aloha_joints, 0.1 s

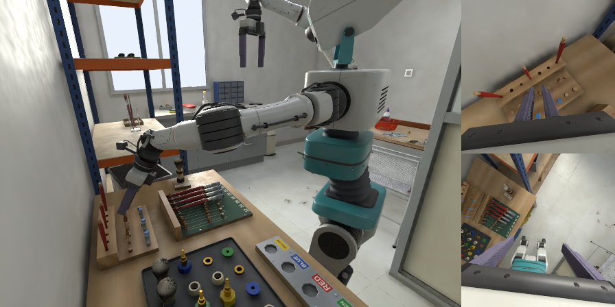R joints 146 -3 -123 44 152 -111 42, 439 -28 1338, 0 0 -100, 0 -100 0, 128. L joints 82 76 -98 86 61 -58 63, 528 586 901, 38 33 -87, 65 -76 0, 20. Torso joints 399. Base. Camera -148 869 1316, 59 -73 -34, -78 -62 -2
[1.432, 1.323, -1.713, 1.509, 1.070, -1.005, 1.105, 0.16, 2.552, -0.061, -2.143, 0.774, 2.652, -1.931, 0.739, 1.00, 0.399, 0.000, 0.000, 0.000]

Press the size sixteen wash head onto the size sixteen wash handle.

[1.436, 1.293, -1.807, 1.475, 1.056, -0.924, 1.152, 0.16, 2.552, -0.062, -2.143, 0.770, 2.652, -1.934, 0.738, 1.00, 0.399, 0.000, 0.000, 0.000]
